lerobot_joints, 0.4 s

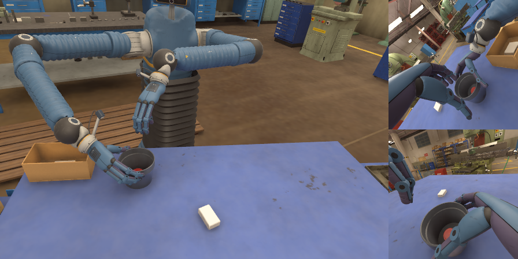R joints -56 110 47 90 160 -28 -4, 796 -475 950, 7 81 -58, 100 -8 0, 116, tips 15 -42 129, 23 107 142, 6 104 142, -10 100 138. L joints 106 -4 -88 79 64 -57 50, 730 -409 1050, 16 -15 -98, -71 67 -22, 81, tips 15 8 142, 23 -88 143, 6 -88 142, -10 -89 138. Torso joints 284. Camera 1412 -626 1540, -70 43 -57, 47 88 8
{"right_j1.pos": -56.2, "right_j2.pos": 110.0, "right_j3.pos": 47.3, "right_j4.pos": 90.0, "right_j5.pos": 160.3, "right_j6.pos": -27.9, "right_j7.pos": -4.4, "right_grip.pos": 100, "right_thumb_x.pos": 15.1, "right_thumb_y.pos": -42.5, "right_thumb_z.pos": 128.6, "right_index_x.pos": 23.4, "right_index_y.pos": 106.9, "right_index_z.pos": 142.2, "right_middle_x.pos": 5.7, "right_middle_y.pos": 104.2, "right_middle_z.pos": 142.5, "right_ring_x.pos": -10.1, "right_ring_y.pos": 99.7, "right_ring_z.pos": 137.6, "left_j1.pos": 105.5, "left_j2.pos": -3.7, "left_j3.pos": -88.0, "left_j4.pos": 79.1, "left_j5.pos": 63.7, "left_j6.pos": -56.6, "left_j7.pos": 50.0, "left_grip.pos": 69, "left_thumb_x.pos": 14.8, "left_thumb_y.pos": 7.5, "left_thumb_z.pos": 141.7, "left_index_x.pos": 23.5, "left_index_y.pos": -88.1, "left_index_z.pos": 142.6, "left_middle_x.pos": 6.1, "left_middle_y.pos": -88.2, "left_middle_z.pos": 142.3, "left_ring_x.pos": -10.3, "left_ring_y.pos": -88.7, "left_ring_z.pos": 137.6, "t1.pos": 283.7}

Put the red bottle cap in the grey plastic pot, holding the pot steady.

{"right_j1.pos": -56.0, "right_j2.pos": 109.8, "right_j3.pos": 47.3, "right_j4.pos": 89.9, "right_j5.pos": 160.3, "right_j6.pos": -28.2, "right_j7.pos": -4.4, "right_grip.pos": 100, "right_thumb_x.pos": 15.1, "right_thumb_y.pos": -50.3, "right_thumb_z.pos": 120.8, "right_index_x.pos": 23.4, "right_index_y.pos": 129.5, "right_index_z.pos": 129.8, "right_middle_x.pos": 5.8, "right_middle_y.pos": 127.3, "right_middle_z.pos": 130.9, "right_ring_x.pos": -10.2, "right_ring_y.pos": 121.0, "right_ring_z.pos": 131.3, "left_j1.pos": 108.0, "left_j2.pos": 2.7, "left_j3.pos": -87.3, "left_j4.pos": 91.8, "left_j5.pos": 63.6, "left_j6.pos": -60.4, "left_j7.pos": 56.0, "left_grip.pos": 69, "left_thumb_x.pos": 14.8, "left_thumb_y.pos": 6.5, "left_thumb_z.pos": 141.7, "left_index_x.pos": 23.4, "left_index_y.pos": -88.5, "left_index_z.pos": 142.6, "left_middle_x.pos": 6.0, "left_middle_y.pos": -87.8, "left_middle_z.pos": 142.3, "left_ring_x.pos": -10.3, "left_ring_y.pos": -89.3, "left_ring_z.pos": 137.6, "t1.pos": 282.6}
